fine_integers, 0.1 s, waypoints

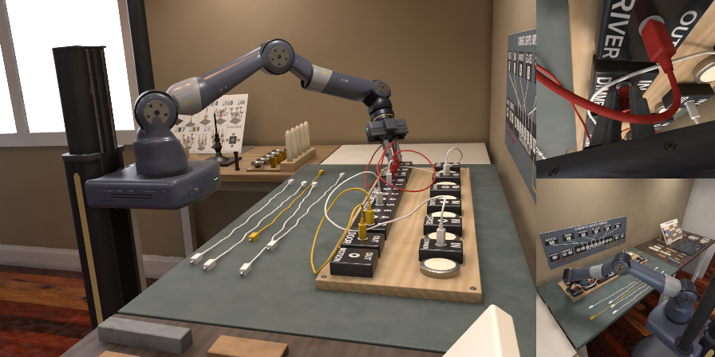R 665 254 888, 29 -53 -80, 88 48 0, 12. Base. Camera 815 -1194 1187, -34 91 -22, 94 33 -7
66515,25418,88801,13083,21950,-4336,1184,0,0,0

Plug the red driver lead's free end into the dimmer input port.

66431,25433,87617,13205,22119,-4272,0,54,54,7
